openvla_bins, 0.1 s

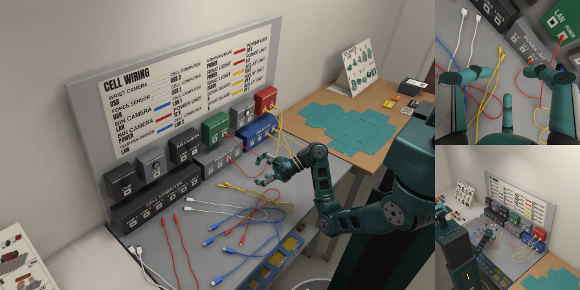R 172 113 1225, -67 20 71, 48 -62 63, 62, tips 0 -39 147, 35 20 146, -34 20 146. Base. Camera 976, 1 -79 -61

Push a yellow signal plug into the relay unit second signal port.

126 130 127 157 125 120 117 128 127 129 129 128 129 128 128 129 128 128 128
